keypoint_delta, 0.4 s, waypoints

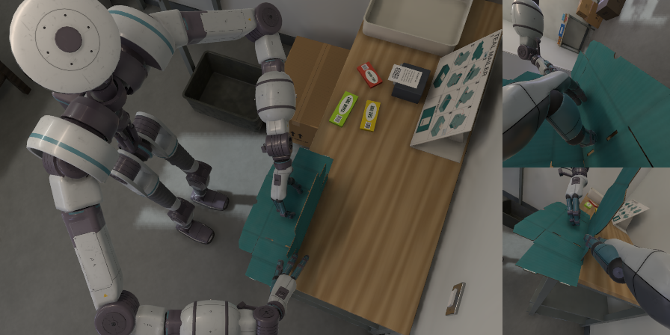R -76 1722 181, 3 100 8, 53 -8 85, 34, tips 72 128 91, 42 175 122, 6 190 126. L -34 1733 502, 48 84 -26, 41 5 91, 75, tips 18 -9 152, 27 -105 154, 6 -105 154. Base. Camera 2535, -11 93 35, 99 11 0

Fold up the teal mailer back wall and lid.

R455495459486498492507502489t501499500i497501498m500499501 L509510496488505505493509513t504499501i503499501m500500500 B500500500
